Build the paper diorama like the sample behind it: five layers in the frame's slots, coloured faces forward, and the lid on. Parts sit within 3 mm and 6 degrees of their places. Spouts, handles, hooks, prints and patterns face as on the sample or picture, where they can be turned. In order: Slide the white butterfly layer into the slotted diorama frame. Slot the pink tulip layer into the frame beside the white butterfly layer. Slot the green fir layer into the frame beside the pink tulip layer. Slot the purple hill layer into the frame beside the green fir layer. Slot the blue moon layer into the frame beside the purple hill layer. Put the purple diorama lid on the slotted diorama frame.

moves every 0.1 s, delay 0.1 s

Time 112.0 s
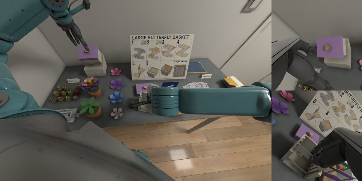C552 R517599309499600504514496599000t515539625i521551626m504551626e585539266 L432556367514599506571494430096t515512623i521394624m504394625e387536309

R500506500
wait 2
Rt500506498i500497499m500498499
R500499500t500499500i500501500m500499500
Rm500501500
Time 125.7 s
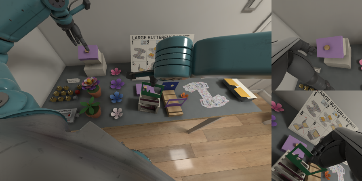C552 R519574317501600505518495598000t515540624i521553625m504552625e581513263 L432556367513599506571494430096t515512623i521394624m504394625e387536309

R500502500500498501500
R500504500500496501500
R500505500500494500500
R500505500500494500500
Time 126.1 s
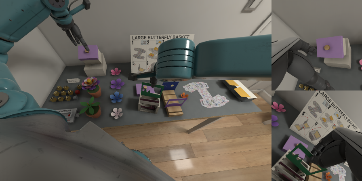C552 R519575317500600505514495599000t515540624i521553625m504552625e582514263 L432556367514599506571494430096t515512623i521394624m504394625e387536309

R500507501
R500509501
R500510500
R500509500
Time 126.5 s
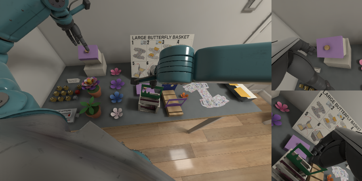C552 R519579317500600505510495599000t515540624i521553625m504552625e583516263 L432556367514599506571494430096t515512623i521394624m504394625e387536309

R500508500
R500507500
hold
hold
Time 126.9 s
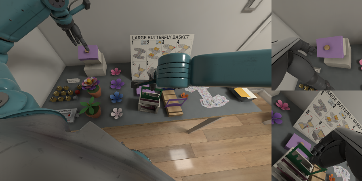C552 R519582317500600505510495599000t515540624i521553625m504552625e583518264 L432556367514599506571494430096t515512623i521394624m504394625e387536309

hold
R500507500
R500515500
R500524500
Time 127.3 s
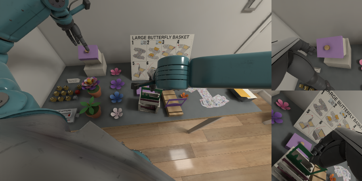C552 R519584317500600505510495599000t515540624i521553625m504552625e583519264 L432556367514599506571494430096t515512623i521394624m504394625e387536309

R500530500
R500531500
R500527500
R500520500
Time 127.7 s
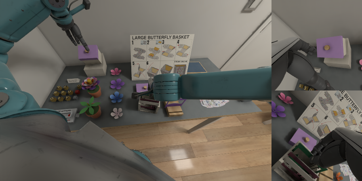C552 R519596317500600505510495599000t515540624i521553625m504552625e582526266 L432556367513599506571494430096t515512623i521394624m504394625e387536309

R500513500
R500506500
hold
hold
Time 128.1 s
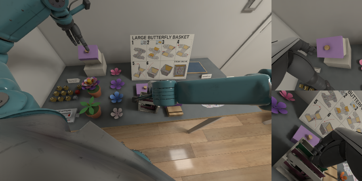C552 R519601317500600505510495599000t515540624i521553625m504552625e582529267 L432556367514599506571494430096t515512623i521394624m504394625e387536309

Rt500506498i500497499m500497499
R500500501t500502500i500499500m500499500
R501500502t500499500i500501500m500501500
R501499503t500499500i500501500
R501495503t500498500i500502500m500502500
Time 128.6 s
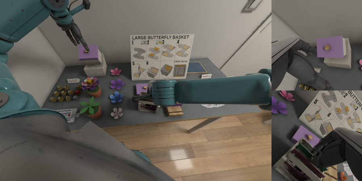C552 R519600318500600504510496599000t515539625i521554625m504553626e582529267 L432556367514599506571494430096t515512623i521394624m504394625e387536309

R500489503t500498500i500503500m500503500
R500477502t500495500i500506500m500508500
R504470500500499500500t500491499i500508500m500510500
R523479497499497500500t500493499
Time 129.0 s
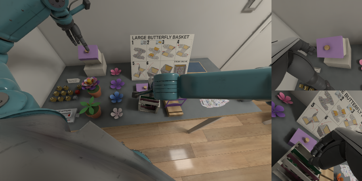C552 R519595319500600505510495599006t515536625i521557625m504557626e582526266 L432556367513599506571494430096t515512623i521394624m504394625e387536309

R544493495498495500500t500496500
R555501493498493500500
R556503493498492500500i500501500
R554503493498493500500
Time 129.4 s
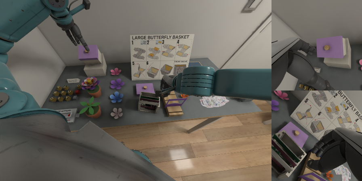C552 R537590316500600503502497600020t515529624i521564625m504564626e596523257 L432556367514599506571494430096t515512623i521394624m504394625e387536309

R550504494498494500500e530498466
R534509496498496500500
R516514498499498500500
R505512499
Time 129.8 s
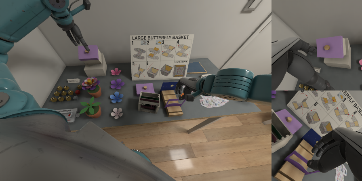C552 R555594314499600500494500600020t515529625i521564625m504564626e609523243 L432557367514599506571494430096t515512623i521394624m504394625e387536309

hold
R500500500
hold
hold
R500505500500500499500t500506500i500496501m500494500
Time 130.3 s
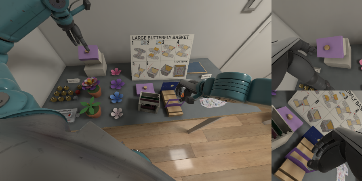C552 R556596314500600500494500600020t515529625i521564625m504564626e610525243 L432557367513599506571494430096t515512623i521394624m504394625e387536309

R500511500
R499513500t500506500i500494500m500494500
R499512501t500505499i500492499m500494499
R500507501t500505500i500493500m500494500
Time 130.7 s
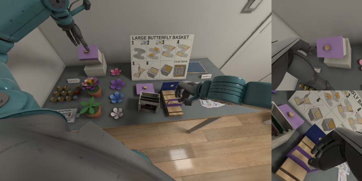C552 R556599314500600500494500600010t515535625i521560626m504559626e610527243 L432557367513599506571494430096t515512623i521394624m504394625e387536309

Rt500504500i500494500m500494500
Rt500504500i500495500
Rt500501499i500497499m500499499
Rt500505498i499496498m500498498
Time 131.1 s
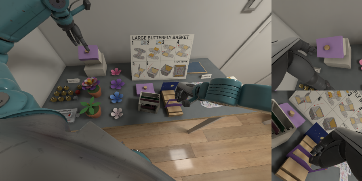C552 R556601314501600500494500600000t515538625i521553626m504553626e609528244 L432557367514599506571494430096t515512623i521394624m504394625e387536309

Rt501509497i499494497m500497498
Rt501512496
R500499500i500498498
R500492500t501510497
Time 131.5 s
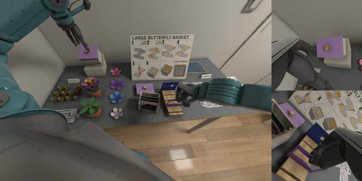C552 R556601314500600500494500600000t515538624i521550625m504551625e609528244 L432557367514599506571494430096t515512623i521394624m504394625e387536309

R500483500
R500474500
R500466500
R500457500
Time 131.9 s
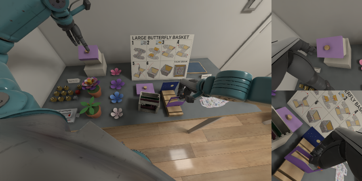C552 R556593314500600500494500600000t515538624i521550625m504552625e610524243 L432557367514599506571494430096t515512623i521394624m504394625e387536309

R497452500e495470492
R481463503500503500500e486474506
R464479507501507500500e475482522
R452492510502510500500e465489533
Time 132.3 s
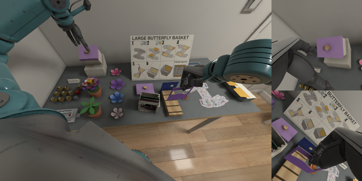C552 R553577315500600500495500600000t515538624i521550625m504552625e607514242 L432557367514599506571494430096t515512623i521394624m504394625e387536309

R448497511502510500500e458492536
R448499510502510500500
R452500509503510500500
R462500507502508500500
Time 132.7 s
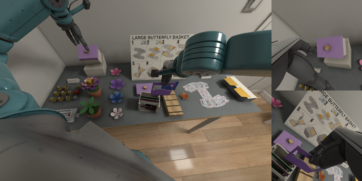C552 R529574319501600503512497599000t515538624i521550625m504552625e590509256 L432556367513599506571494430096t515512623i521394624m504394625e387536309

R475500505501505500500
R488500502
hold
R500500500501500501500
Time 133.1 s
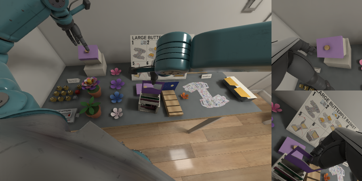C552 R520574321501600504518495598000t515538624i521550625m504552625e579509263 L432557367513599506571494430096t515512623i521394624m504394625e387536309

hold
R500500500500500500500
R500501501499501500500
R500503502498503500500e497506504
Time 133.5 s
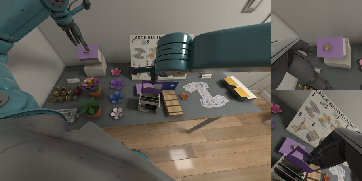C552 R520574321501600505519495598000t515538624i521550625m504552625e579509263 L432557367514599506571494430096t515512623i521394624m504394625e387536309

R500505502498504499500e495509506
R500505502498505499500e496510506
R500506501498504500500e497510505
R500509500499502500500e499512505
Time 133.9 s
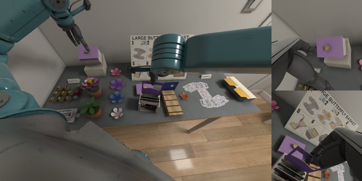C552 R520576322502600502524498597000t515538624i521550625m504552625e578513265 L432557367514599506571494430096t515512623i521394624m504394625e387536309

R500512500t502511497i500499499m500497499e502515504
R500509501e501514504
R500507500e501512503
R500508500e502514503
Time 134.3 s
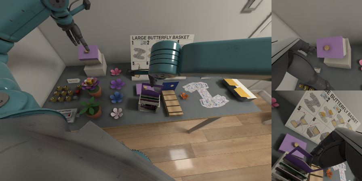C552 R520580322502600501526498597000t515538625i521550625m504552625e578518266 L432557367514599506571494430096t515512623i521394624m504394625e387536309

R500506500e502511502
hold
hold
R500500500
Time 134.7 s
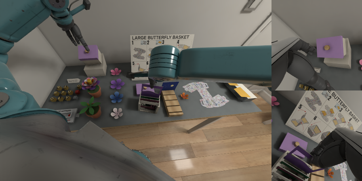C552 R520582322502600501526498597000t515538625i521550625m504552625e579522267 L432557367513599506571494430096t515512623i521394624m504394625e387536309

hold
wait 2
R500507500e500510502
R500515500e503523503
R500524500e503534504
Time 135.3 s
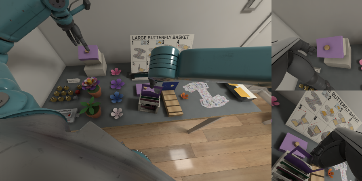C552 R520583322502600501526498597000t515538625i521550625m504552625e579523267 L432557367514599506571494430096t515512623i521394624m504394625e387536309

R500530500e502540503
R500531500e501539501
R500528500i500499499m501496497e500534499
R500520500e500525498
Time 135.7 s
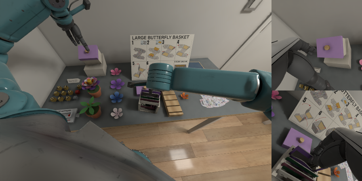C552 R520595322502600501526499597000t515538625i521550625m504552625e580539268 L432557367514599506571494430096t515512623i521394624m504394625e387536309

R500513500e501517498
R500506500e500508499
Re500503500
hold
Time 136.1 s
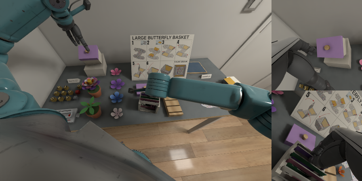C552 R520601322502600501526498597000t515538625i521550625m505552624e580547268 L432557367513599506571494430096t515512623i521394624m504394625e387536309

hold
hold
Rt501505498i500499500m500498499
R500500501t499500500i500501500m500500501
R500500502t500499500m500501500
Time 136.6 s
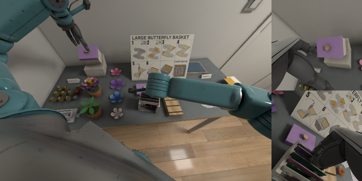C552 R520601322502600501526498597000t515538625i521550626m505552624e580547268 L432557367514599506571494430096t515512623i521394624m504394625e387536309

R501499503t500499500i500502501m500502500e500506499
R501495503t500498500i500504501m500503500
R501490503t501498500i500506502m500503500
R500480502t500493499i500514501m500509500
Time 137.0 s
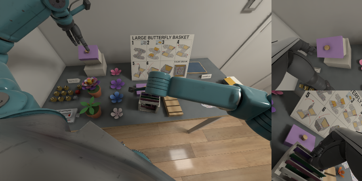C552 R520600323502600501526499597002t515535625i521550625m505554625e580548268 L432557367514599506571494430096t515512623i521394624m504394625e387536309

R502474502t500491499i500514500m500509500
R514479509500496500500t500495499i500512500
R528488517499492500500t501500500i500504499
R538496523499490501500t500502500m500502500
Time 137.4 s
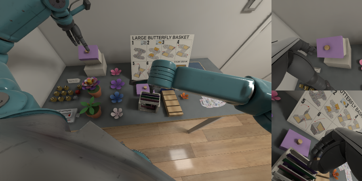C552 R521592324502600501525498597019t515528624i521562626m505562625e582543267 L432557367514599506571494430096t515512623i521394624m504394625e387536309

R541501525500489501500
R542502525500488501500
R542502525500488501500
R540503524500489500500
